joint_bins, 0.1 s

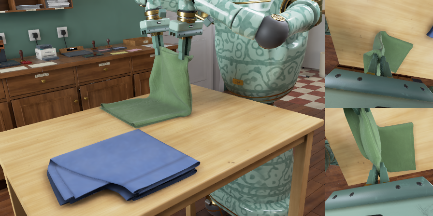R joints 121 34 -98 103 -100 95 -52, 494 -98 214, 0 17 -99, 100 1 0, 8. L joints 93 20 -63 100 136 -133 37, 487 42 215, 0 -17 -99, 100 1 0, 10. Torso joints 239. Base. Camera 1154 877 406, -53 -78 -34, -82 57 -5

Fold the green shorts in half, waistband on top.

132 129 131 129 129 132 128 13 134 128 128 129 134 126 131 12 122 128 128 128
